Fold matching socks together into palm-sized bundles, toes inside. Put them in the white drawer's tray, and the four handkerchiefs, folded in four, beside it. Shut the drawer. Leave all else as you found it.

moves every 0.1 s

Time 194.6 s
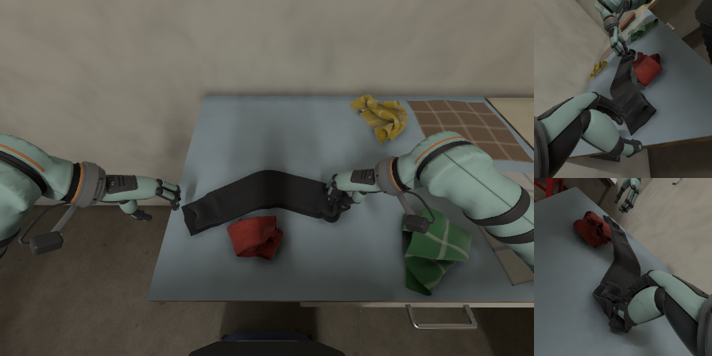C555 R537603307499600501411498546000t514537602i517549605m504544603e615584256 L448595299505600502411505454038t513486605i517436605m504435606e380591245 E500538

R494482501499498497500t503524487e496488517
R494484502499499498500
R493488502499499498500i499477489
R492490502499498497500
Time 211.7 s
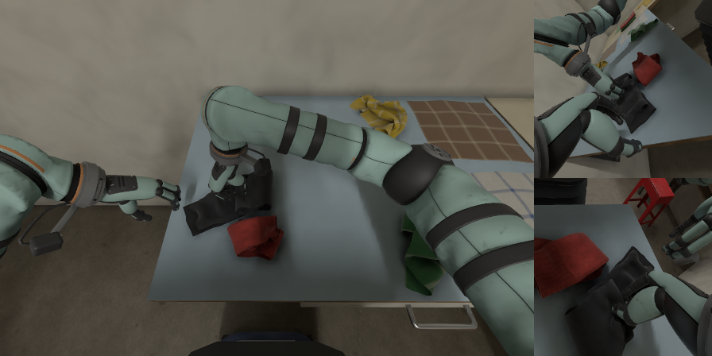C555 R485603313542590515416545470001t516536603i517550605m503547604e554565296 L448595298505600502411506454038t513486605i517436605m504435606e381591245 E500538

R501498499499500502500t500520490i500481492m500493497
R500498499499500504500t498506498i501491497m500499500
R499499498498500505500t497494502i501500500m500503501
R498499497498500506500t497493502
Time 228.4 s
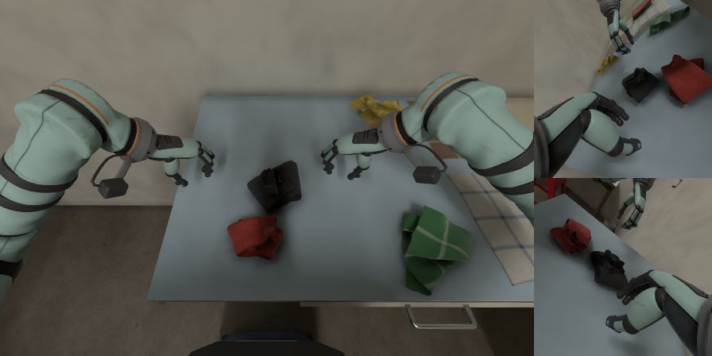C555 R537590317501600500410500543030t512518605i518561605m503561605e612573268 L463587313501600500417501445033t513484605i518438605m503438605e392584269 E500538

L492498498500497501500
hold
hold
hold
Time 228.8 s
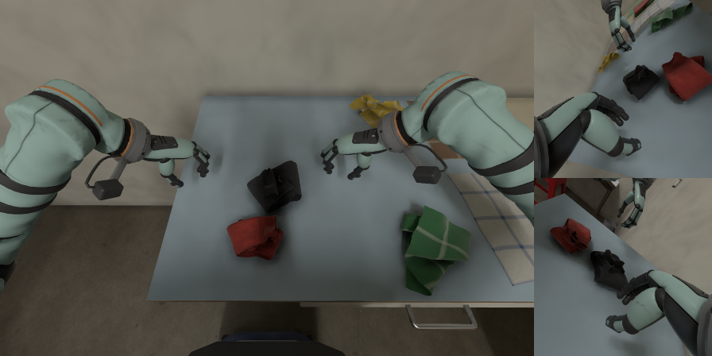C555 R537590317501600500410500543030t512518605i518561605m503561605e612573268 L462587313500600500418500443033t513484605i518438605m503438605e390584268 E500538

B500498500
B500492499
B500483498
B500473498
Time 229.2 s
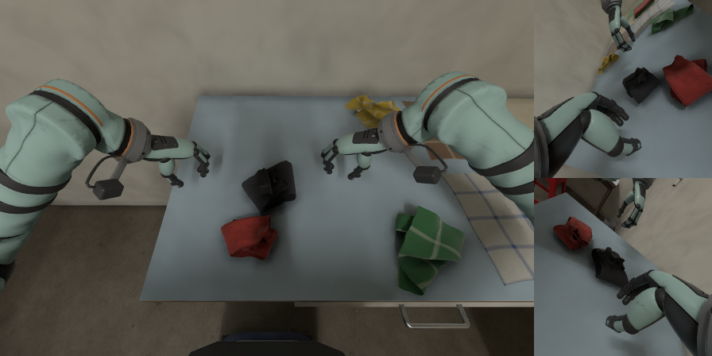C555 R537589317501600500410501543030t512518605i518561605m503561605e612573268 L463587313501600500418501443033t513484605i518438605m503438605e391584268 E500538

B500465498
B500457497
B500450496
B500445495
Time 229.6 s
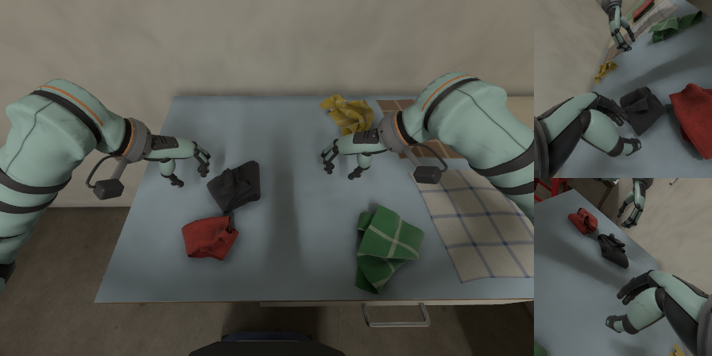C555 R537589317501600500410501543030t512518605i518561605m503561605e609573268 L462587313500600500418500443033t513484605i518438605m503438605e388584268 E500538

B500440494
B499436494
B499433495
B500431495
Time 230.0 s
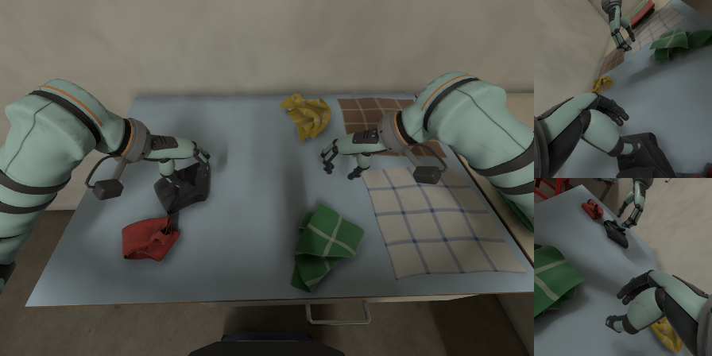C555 R537589317501600501410500543030t512518605i518561605m503561605e608573268 L462587313500600500418500443033t513484605i518438605m503438605e387584268 E500538

B500432494
B499434494
B499436495
B500439495
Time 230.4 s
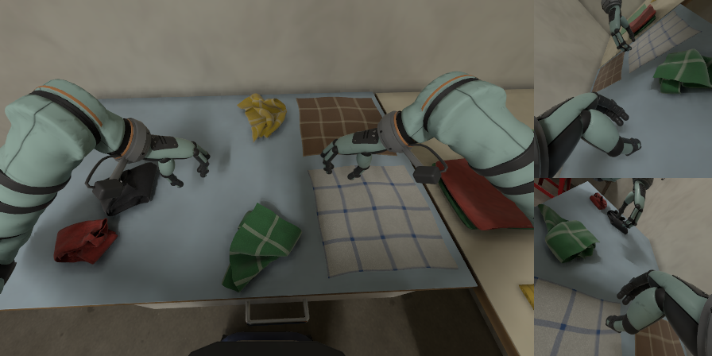C555 R537590317500600500410500543030t512518605i518561605m503561605e608573268 L462587313500600500418500443033t513484605i518438605m503438605e387584268 E500538

L499499499 B500444495
B500451496
B500458497
B500465497
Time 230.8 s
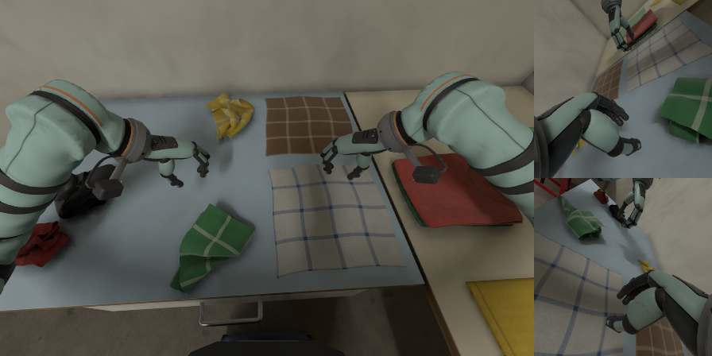C555 R536590317500600500410500543030t512518605i518561605m503561605e609573268 L462587313500600500418500443033t513484605i518438605m503438605e388584268 E500538

B500473498
B500483498
B500492499
hold
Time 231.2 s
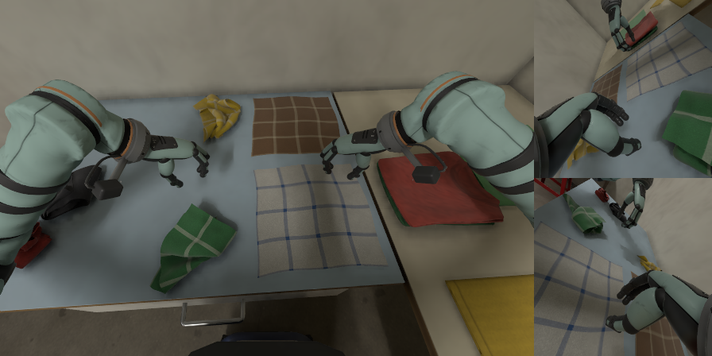C555 R536590317500600500410500543030t512518605i518561605m503561605e611573268 L461587313500600500418500443033t513484605i518438605m503438605e389584268 E500538

hold
hold
hold
R502499498500504500500 L504499498500496500500
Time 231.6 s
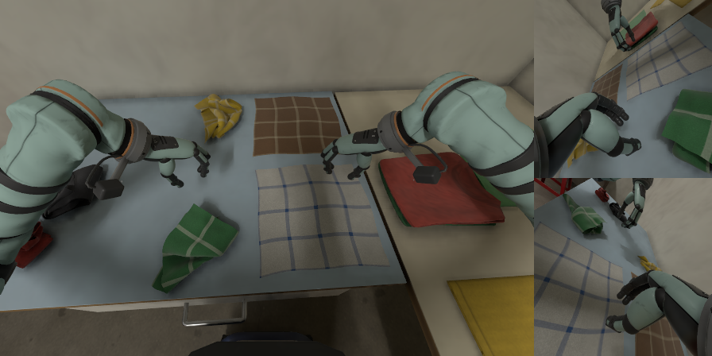C555 R537590317501600500410500544030t512518605i518561605m503561605e612573268 L462587313500600500418500443033t513484605i518438605m503438605e391584268 E500538

R503500497500509500500 L506500497500492500500
R505501496501512501500 L509501496501489500500
R506501495501513501500 L514502496501488500500t500499500i500501500
R508502494500514500500 L519503494500486500500
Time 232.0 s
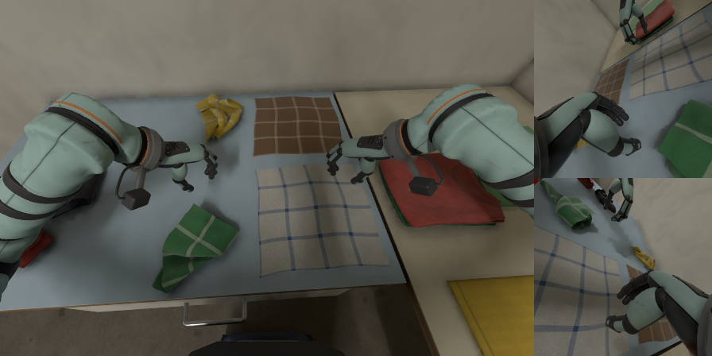C555 R539591315500600501420499559030t512518605i518561605m503561605e615573264 L467589311500600501429500429033t513483605i518438605m503438605e392583270 E500538

R510503494500516500500i500499500 L522504493501485500500m500501500e515502513
R511504493501517501500 L524505493501484499500e519503514
R512505492501518501500 L526506493501483499500t500499500m500499500e521501517
R513505492500518500500 L527506492501483499500m500501500e524498519
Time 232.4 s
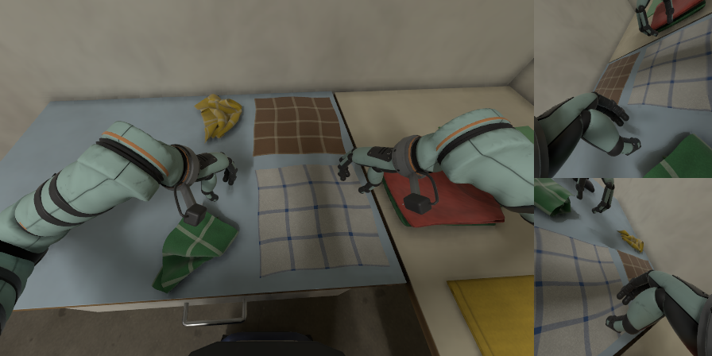C555 R544593312499600502438498579030t512518605i518560605m503561605e619572258 L478592309500600502449502414032t513483605i518439605m503438605e400583277 E500538

R513506492500518500500t500501500i500501500 L527506492501483499500m500499500e527497520
R512506492501518500500i500500501m500499500 L526507492500483500500i500501500m500501500e530496519
R511506492501518500500 L525507492500483500500m500501500e531495518
R510506492500517501500i500499500 L524507492501484499500e530493517
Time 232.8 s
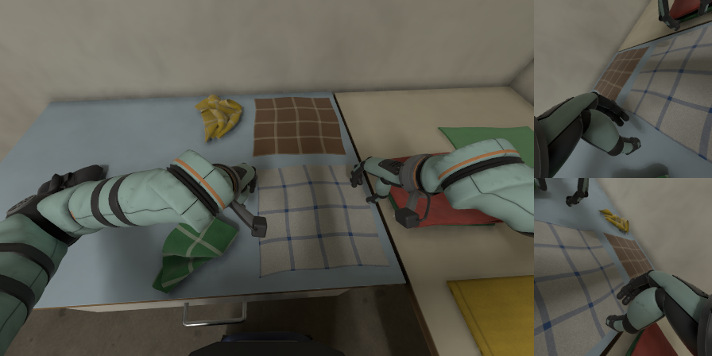C555 R549597309499600503462497593029t513519605i518560606m503560605e622571253 L490596306500600503473503404030t513482605i518439605m503439605e412581286 E500538

R509506493500516501500 L521507493501485499500t500499500i500501500m500501500
R508506495501514500500 L517507494500486499500e523484515
R506506495500512500500 L514506495500488499500e518478514
R503506496500510500500 L509506496500490500500e513482510
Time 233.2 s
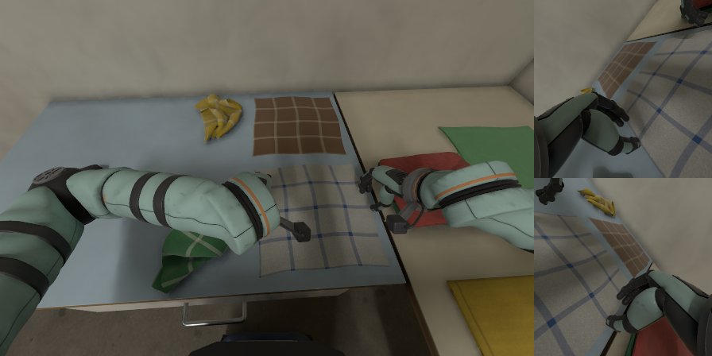C555 R553600307499600503482496598028t513519605i518559605m503560605e623571250 L497600304500600504493504400029t513482605i518440605m504440605e423573293 E500538

R501505498500508500500 L504506497500493500500e508488506
R500506498500504500500 L501506498500496499500e503496503
R499507499 L500507499e499501500
R499508499 L499507499e498506498
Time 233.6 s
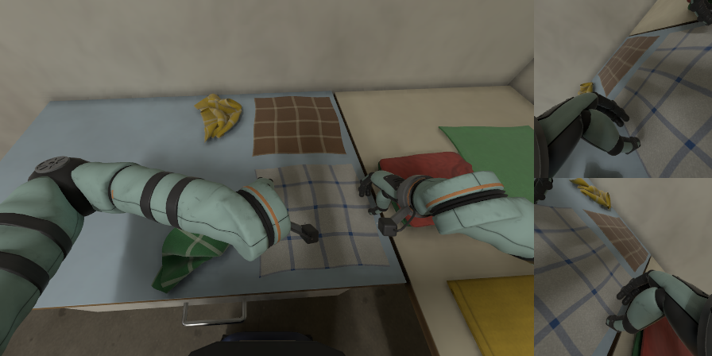C555 R553604307499600504488496599028t513519605i518560605m503560605e623574250 L498604303500600504498504400029t513482605i518440605m504440605e425569294 E500538

R499507499 L499507498e498510496
R499507499 L499507498
R499506499 L499506499
R499504499 L499505499
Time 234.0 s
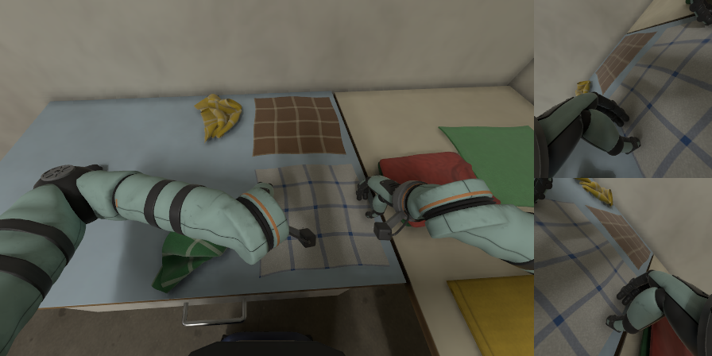C555 R553607307499600503487496599028t512519605i518560605m503560605e622577249 L498607303500600504498504400029t513481605i518440605m504440605e425573293 E500538

R499502499 L500502499
R500503500 Lt499500500m500501500
L499502500
Rt501499500
hold
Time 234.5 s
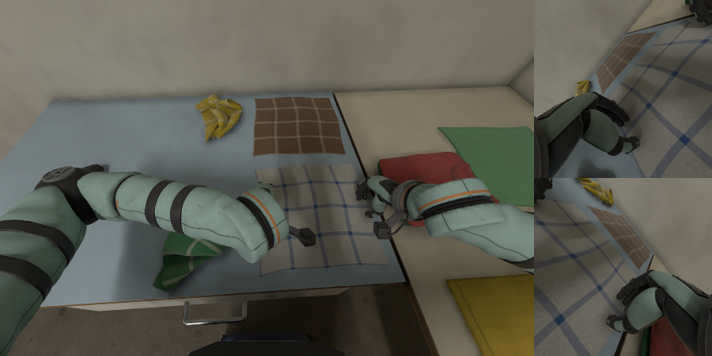C555 R553607308499600503487497599028t512519604i518560605m503560605e622577250 L498607304500600503498503400027t513481604i518440605m504440605e425573294 E500538

Rt501501500i500498500m500498500 Lt500499500i500502500m500502500
Rt501504500i500497500 Lt500496499i500503499m500501500
Rt500500501i500498500 Lt500499500i500502500
R499502500t500504500i500497500m500498500 Lt500495499i500503499m500501500
Rt501512497i500493498m500496499 Lt501490498i500506499m500503499
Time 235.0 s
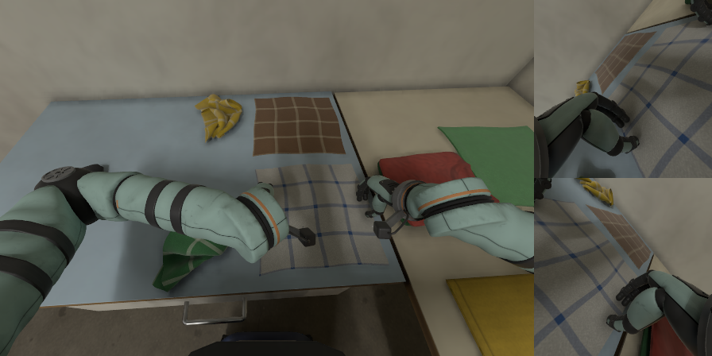C555 R553607308499600503487497599025t512520604i518557605m503558605e622577250 L498607304500600503498503400024t513479604i518443605m504442605e425573294 E500538

Rt502517495i500490497m500494498 Lt500500501i500500501m500501500
Rt501501500i500501500m500499500 Lt500498500i500501500
Rt500496502i500502501 Lt500503502i500498501m500500501
Rt500498501i500500501m500500501 Lt500498500i500503499m500501500
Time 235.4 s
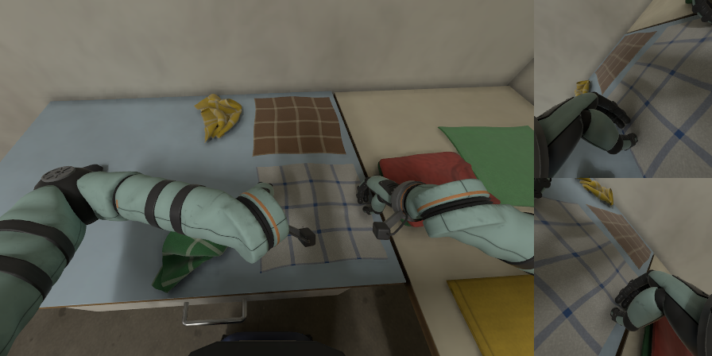C555 R553608308499600503487496599011t513529602i518552604m503554604e622577249 L498607304500600503498503400018t513475604i518445605m504443605e425573293 E500538

Rt500505499i500494499m500497500 Lt501492498i500506498m500503499
Rt501508498i500492498m500496499 Lt501489497i500509498m500505499
Rt501509498i500493498m500496499 Lt499503501i500498501m500500501
Rt500505499m500497500 Lt500500501i500499500m500501500
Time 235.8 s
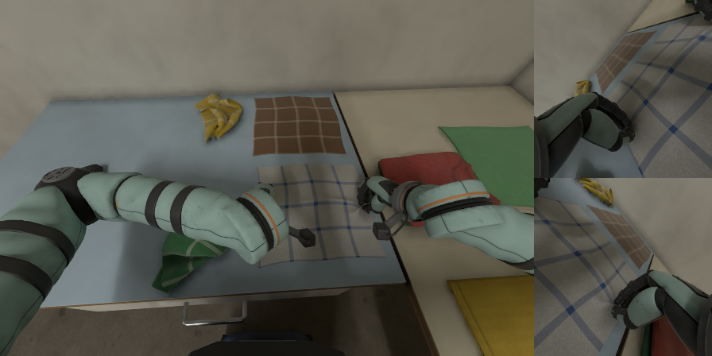C555 R553608307499600504487496599002t514535601i518547603m503551603e622577249 L498607304500600503498503400007t514468602i518451604m504447604e425573293 E500538

Rt500501500i500498500 Lt500494498i500503499m500502499
Rt499498501i500500501m500500501 Lt501491497i500507498m500503499
Rt499500500i500498500m500499500 Lt501486494i499510497m500505498
Lt501489495m500505499
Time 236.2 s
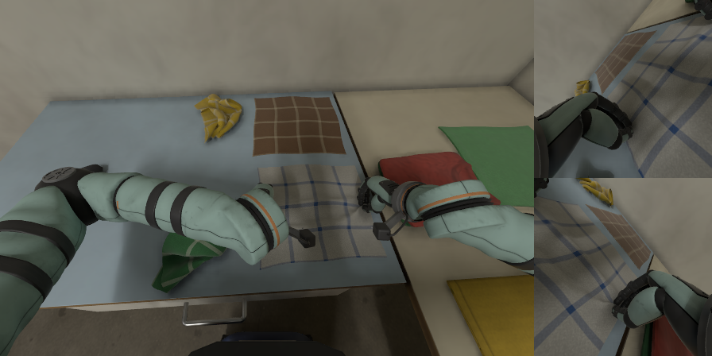C555 R553608307499600504487496599001t514534602i518546604m503549604e622577249 L498608304500600504498504400000t514462600i517454603m504449603e425573293 E500538

Rt500502500i500497499m500498500 Lt500494498i500504499m500503500
Rt501508498i499494498m500497500 Lt499510505i501495503m500497503
Rt501508497m500497499 Lt500508504i501495502m500496502
Rm500497499 Lt501498500i500502499m500501500
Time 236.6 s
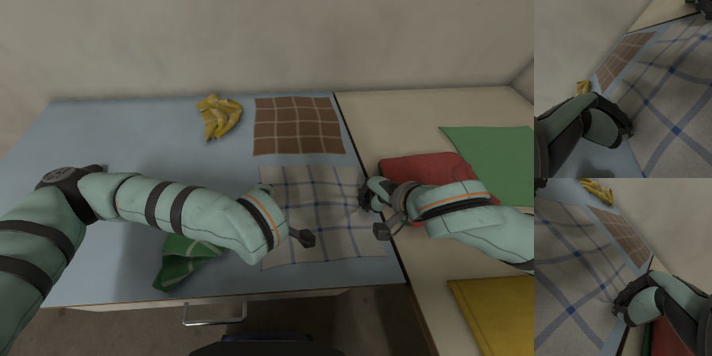C555 R553608307499600504487496599000t514535602i517546604m503547604e622577249 L498607304500600504498504400002t513466603i518453604m504450604e425573293 E500538

Rt500506498m500498500 Lt500506502i500498501m500500501
Rt501512495i500490496m500497499 Lt500505502
Rt501514494i500489496m501496499 L500500499t500498500i500501500m500500501
Lt501488495i500508497m500503498
Rt501512495i499490496 Lt502483493i499511496m500505498
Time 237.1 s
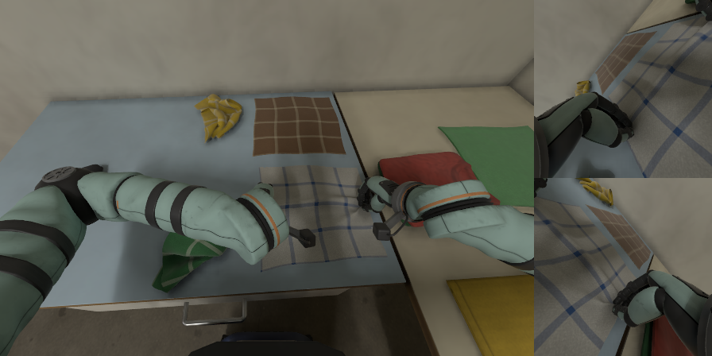C555 R553608307499600504487496599000t514536602i519545604m504545603e622577249 L498607304500600504498504400000t513463602i518454604m504451604e425573293 E500538

Rt502520490i498485493m500494497 Lt503478488i499514493m500507496
Rt503523487i498483491m500493496 Lt504478487i499515492m500507497
Rt503523487i498482491 Li499516492
Rt504523487m500493497 Lt501507505i500500502m500500503
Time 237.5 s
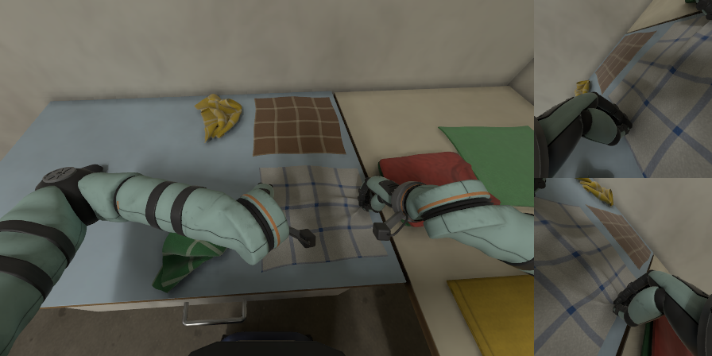C555 R553608307499600504487496599000t513537602i517545604m504544603e622577249 L498608304500600504498504400000t511457600i517456603m503454603e425573293 E500538

Lt502506504i501499502m500501502
Rt504523487i499482491m500492497 Lt502504504i501500502m500502502
Rt504524487i498481491 Lt502498501i500503500m500504500
Li500504500m500505500
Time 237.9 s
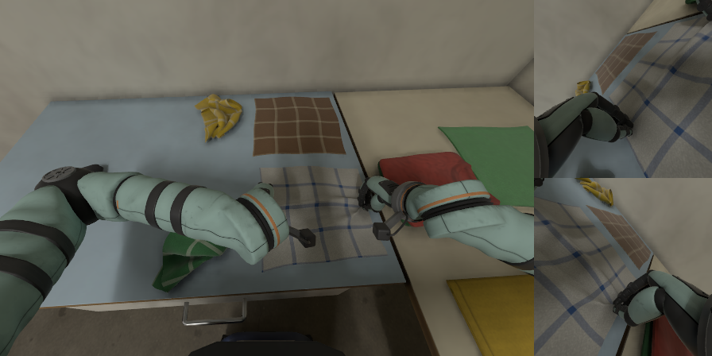C555 R553608307499600504487496599000t513537602i517544604m503543603e622577249 L498607304500600504498504400000t511462604i518455606m503456605e425573293 E500538

Ri499481490m501492496 Li500505499m500505500
Rt504525486i498481490 Li500506499m501506500
Lt503488496i499508497m501504498
Ri498480490 Lt504476490i498516493m501507496
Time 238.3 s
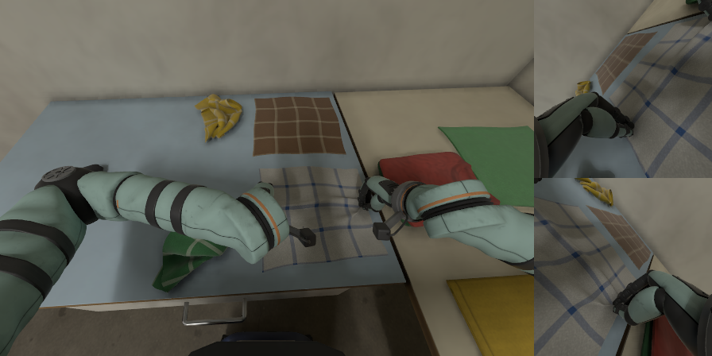C555 R553607307499600504487496599000t513537602i518544605m502543604e622577249 L498607304500600504498504400000t511462605i519458606m503459606e425573293 E500538

Rm502492496 Lt506465481i496522488m501511493
Ri498480489 Lt507465480i497522487
Rm502491496
Rt504526485 Li497519489
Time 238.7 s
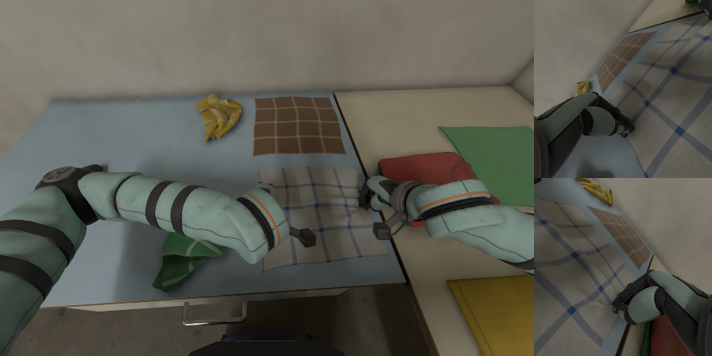C555 R553607307499600504487496599000t513537602i518543605m503543604e622577249 L498607304500600504498504400000t511458604i518461604m503460605e425573293 E500538

R500500499 L499500499
R500498499 L499497499
R500495499i498480489 L499494499
R500492499 L499492499
R499491499 L500491498
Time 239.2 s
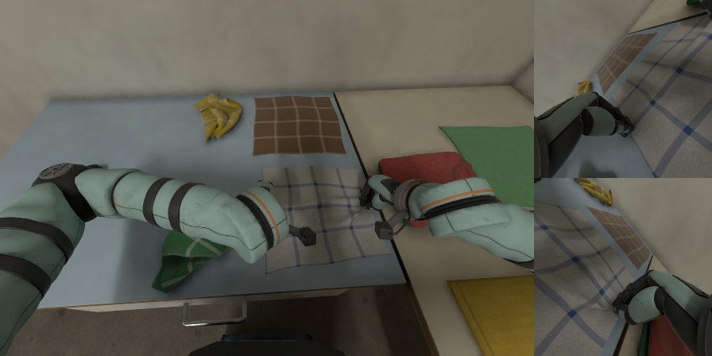C555 R553606307499600503487497599000t513538602i518543605m503543604e622575249 L498606303500600503498503400000t511457603i518461604m503459605e425571293 E500538

R499491499 L500491498
R499491499 L499491498
R499491499 L499492499t501506501i500498501m500499500
R500493499 L499493499
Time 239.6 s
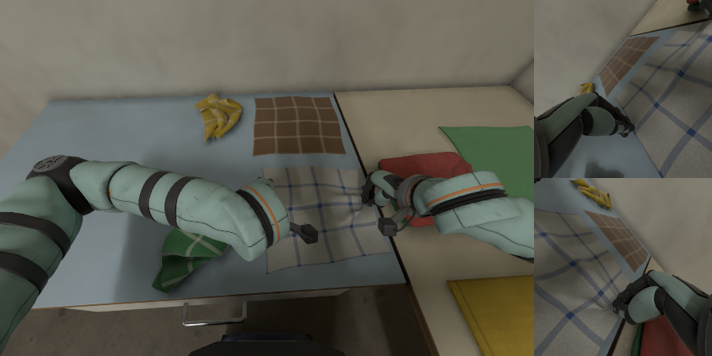C555 R553602307499600503487496599000t513538602i518543605m503543604e623573250 L498602303500600504498504400000t511458604i518460605m503459605e425568295 E500538

R500496499 Li500498501
Lt501501499i500501500
R499498499
Lt500501500
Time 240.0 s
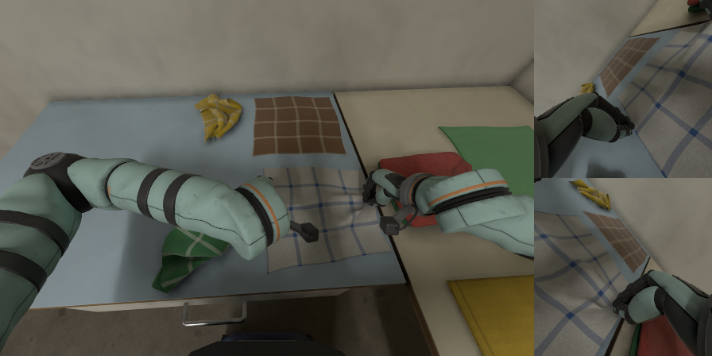C555 R553602307499600503487496599000t513538602i518543605m503543604e623573250 L498602303500600504498504400000t511461603i519458605m503458605e425567295 E500538

L500498499t500501500i501501500
Lt500503500i501499501m499498501
Lt500504500i501498501
L500499499t500511500i500492501m499491501
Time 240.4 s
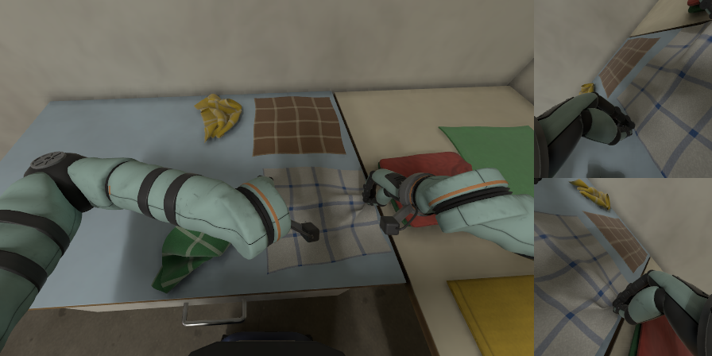C555 R553602307499600503487496599000t513538602i518543605m503543604e623573250 L498602303500600504498504400000t511463603i520457606m502457606e425567295 E500538

L501499499t500505501i501496501m500497501
L502499499499500500500t500508501i500493500m500493500
L502500500t500502501i500494501m501499500
L502500500t501507500i499491499m501493499
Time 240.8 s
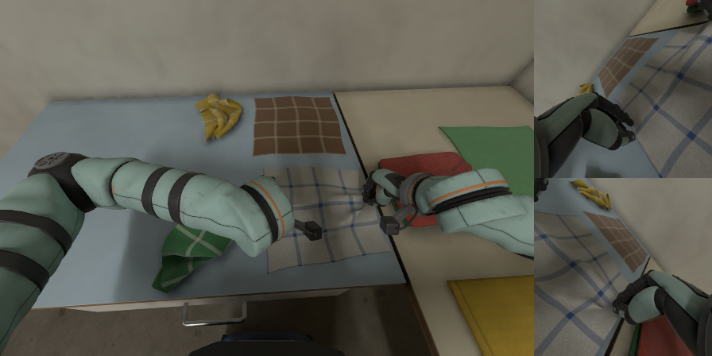C555 R553602307499600503487496599000t513538602i518543605m503543604e623573250 L499602304500600502498502400007t511470604i520451607m503451606e426567295 E500538

L502499500t501501500i499498499m501499499
L502499500500500500500t501506500i499495499m500494500
L502499500t501502501i499499500m500499500
L502500500t501507501i499493500m500493500
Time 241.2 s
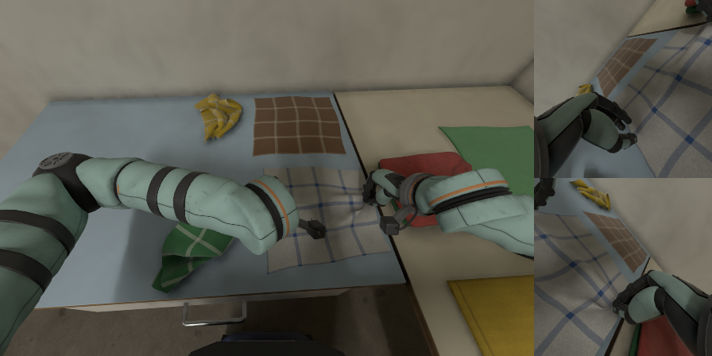C555 R553602307499600503487496599000t513538602i518543605m503543604e623573250 L500602304500600502498502400016t512475604i518447606m503446606e427568295 E500538

L502500500499500500500t501502500i499499499m500499499
L502500500t500506500i499494500m500494500
L502500499t500501500i500499500m501500500
L501500499t500506500i500494500m500494500
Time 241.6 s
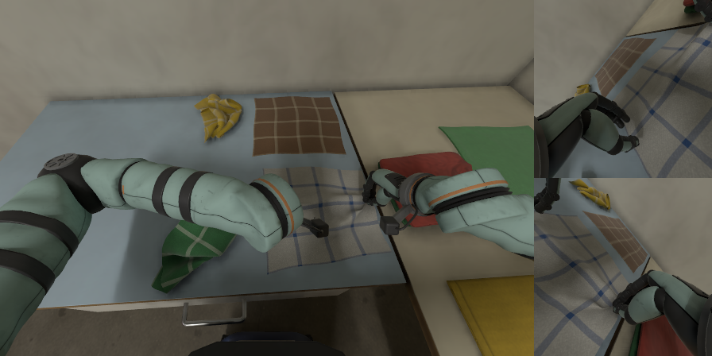C555 R553602307499600503487496599000t513538602i518543605m503543604e623573250 L502603305500600501498501400024t513479605i518442606m504442605e429568295 E500538

L500500499t500501500i500499500m500499500
L500501499t500506500i500494500m500493500
L500503499t500506500i500494500m500494500
L499505499e499512496
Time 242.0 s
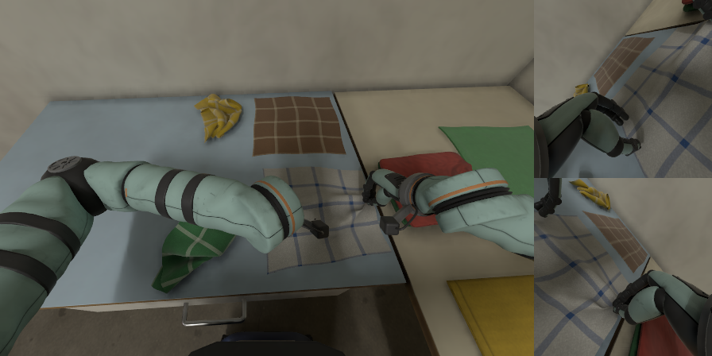C555 R553602307499600503487496599000t513538602i518543605m503543604e623573250 L502605305500600501498501400036t512485605i518436606m503436605e429570295 E500538

L499507499
L499507499
L499505499
hold
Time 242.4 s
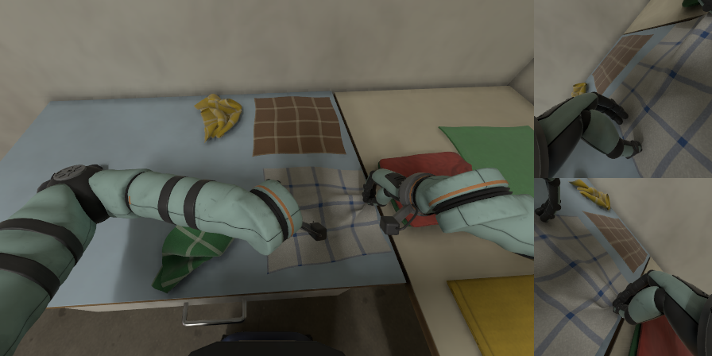C555 R553602307499600504487496599000t513538602i518543605m503543604e623573251 L502607305500600501498501400040t512487604i518434605m503434605e428573294 E500538

hold
L499502499500500500500
hold
Lt501499500i500502500m500502500
Lt501495500i500503500m500501500
Lt501491499i500506499m500503499
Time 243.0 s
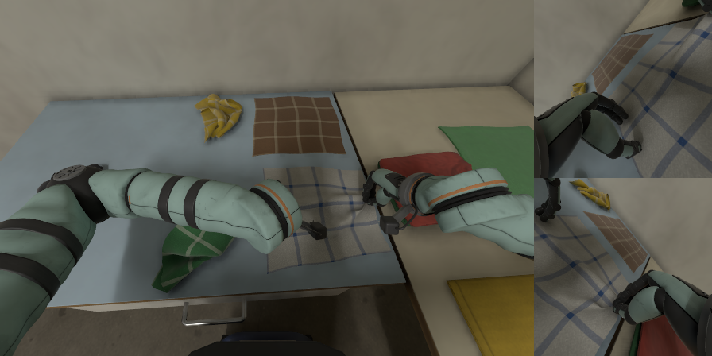C555 R553602307499600503487496599000t513538602i518543605m503543604e623573251 L502607305500600501498501400039t512487604i518435605m503435605e428573294 E500538

Lt501486498i500508499m500504499
Lt501485497i500508498m500504499
L499502499t501484496i500509498m500505499
Lt501492499i500506499m500504500
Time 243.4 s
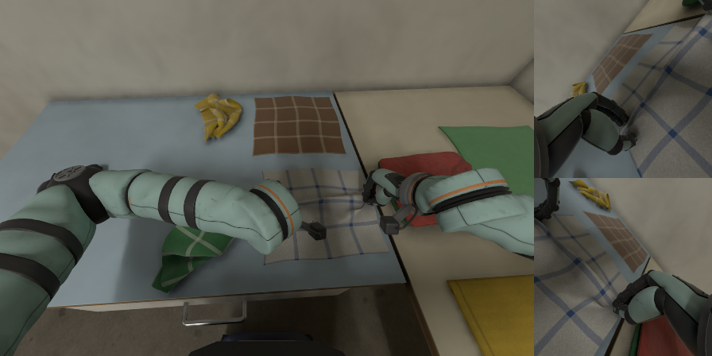C555 R553602307499600503487497599000t513538602i518543605m503543604e623573251 L502607305500600501498501400018t513472602i518444604m503439604e428573294 E500538

Lt500499501i500502501
Lt500504502i500499501
Lt499505502
hold
Lt500506501i500497501m500500501
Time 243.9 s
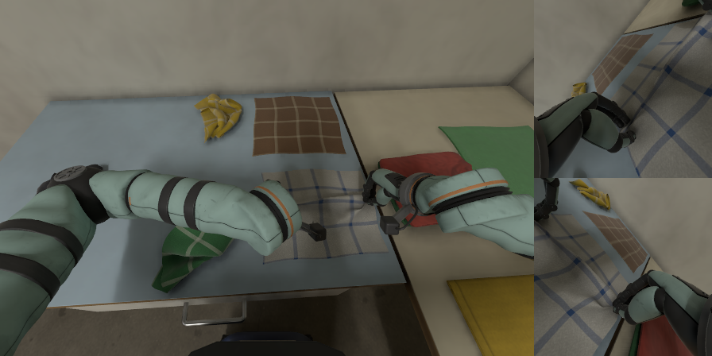C555 R553602307499600503487496599000t513538602i518543605m503543604e623573251 L502607305500600501498501400014t513471603i518446604m503442604e428574294 E500538

Lt499509502i500495501m500499501
Lt499510502i500494501m500498501
Lt499509502i500494501
Lt500510501m500498501
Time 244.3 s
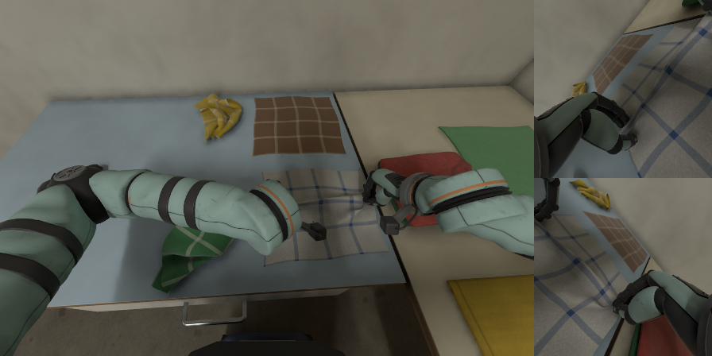C555 R553602307499600503487496599000t513538602i518543605m503543604e623573251 L502607305500600501498501400021t513476604i518441605m503441605e428573294 E500538

Lt500508501i500499501m500500501
Lt500507501
Lt500500501i500503500m500503500
Lt501492499i500505499
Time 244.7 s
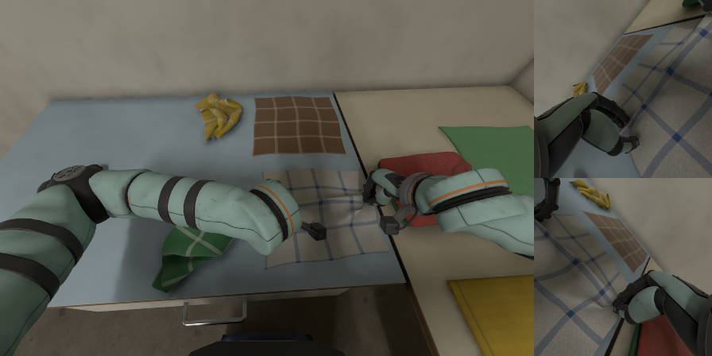C555 R553602307499600503487496599000t513538602i518543605m503543604e623573251 L502607305500600501498501400024t513479604i518442605m503443605e428573294 E500538

Lt502481495i500511497m500506498
Lt503474491i499515495m500508497
Lt502481494i499511497m500506498
Lt500494498i500504499m500503500
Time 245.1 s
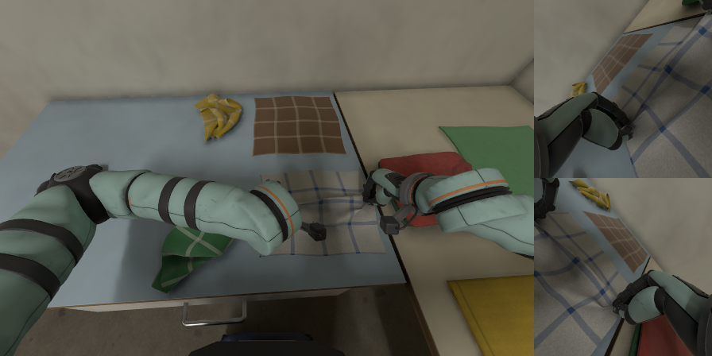C555 R553602307499600503487497599000t513538602i518543605m503543604e623573250 L502608305500600501498501400001t514464601i517451603m503449603e428574293 E500538

Lt500500501i500502500m500500501
Lt500502501i500501500
Lt499503502i500500501m500499501
Lt499504501i500499501
Lt499504502i500498502
Lt499505501m500499501
Li500497501
Lt500503501
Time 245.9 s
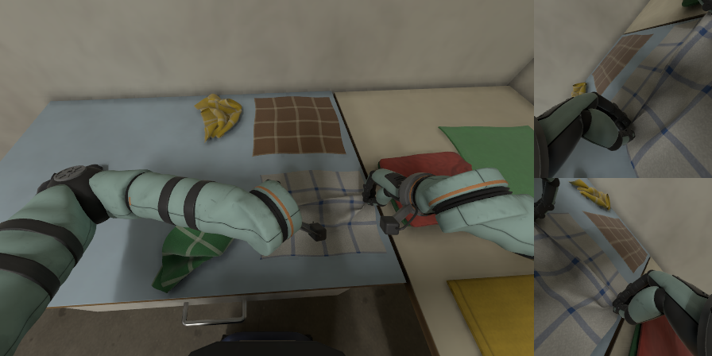C555 R553602307499600503487496599000t513538602i518543605m503543604e623573251 L502607305500600501498501400006t513469603i517451604m503449604e428573294 E500538

Lt500503501m500499501
Lt500504502
Lt500501501i500499501
Lt500497499i500502500m500501500
Lt500496499i500503500
Li500503499m500502500
Lt501492497i500506498m500503499
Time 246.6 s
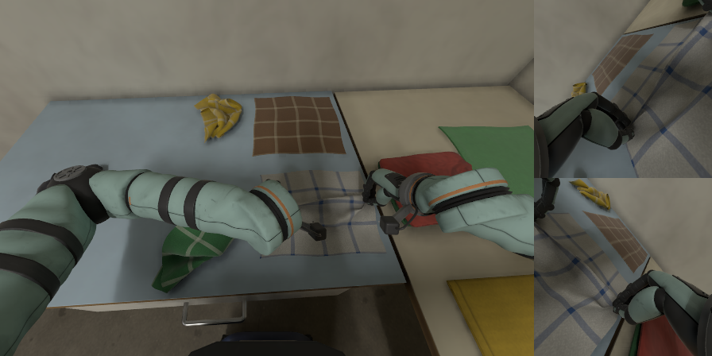C555 R553602307499600503487497599000t513538602i518543605m503543604e623573251 L502607305500600501498501400002t513466603i517452604m503451604e428573294 E500538

Lt501489496i500508497m500504499
Lt503481491i500513494m500506497
Lt503478489i499515493m500507497
Lt503476487i499517492m501508496
Lt503475487
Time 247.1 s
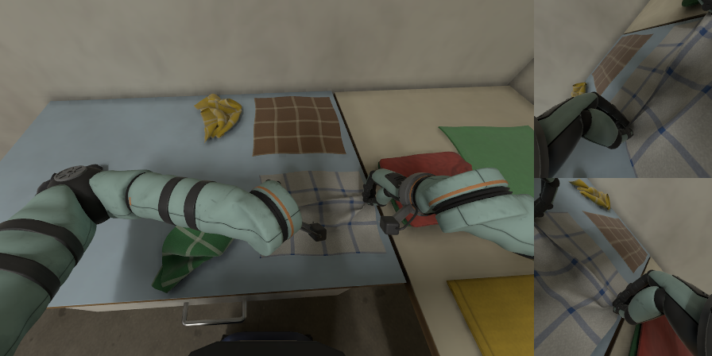C555 R553602307499600503487496599000t513538602i518543605m503543604e623573251 L502607305500600501498501400000t512465602i515452604m503453604e428574294 E500538

Li502518492
Lm500508497
Lt504475486i501519491
Lm500509496
Li500520491
R499498499500501500500 L500500499
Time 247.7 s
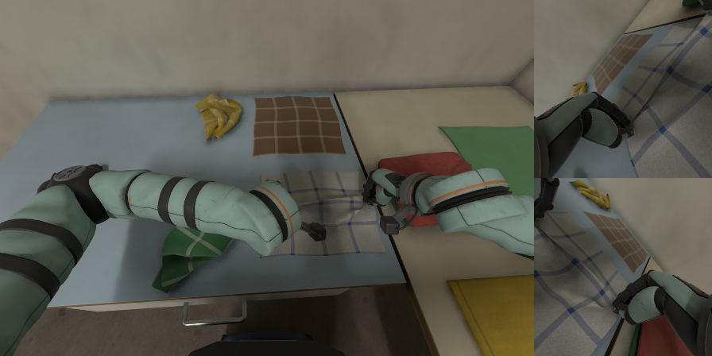C555 R553602307499600503487496599000t513538602i518543605m503543604e623573251 L502607305500600501498501400000t513465603i517452604m504453604e428573294 E500538

R499497500500502499500 L499497499499499500500
R499496500499502499500 L499493499499498500500t504474485m500509496
R499494500499503500500 L498488499500497500500
R499492500499503500500 L497483498500497500500t503473485
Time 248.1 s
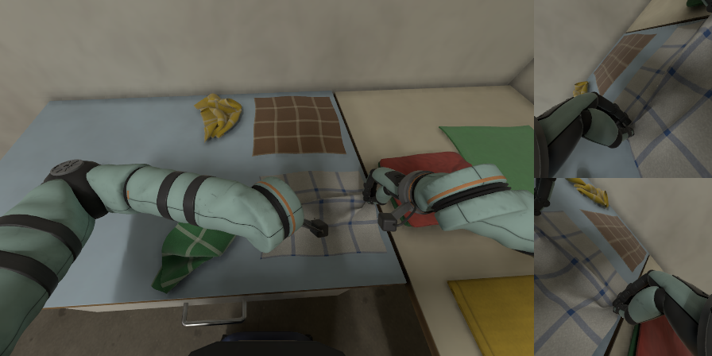C555 R553600307499600502491498600000t513538602i518543605m503543604e622572252 L501605305500600501501501400000t514465603i518453605m503454604e429570295 E500538

R498491500499503500500 L497481499500497500500i498520490e500474507
R498491500499502500500 L497482500t503473485m501508496e500472507
R498491500499502500500 L498483500499498500500e499476505
R498491501 L498484500e499476504
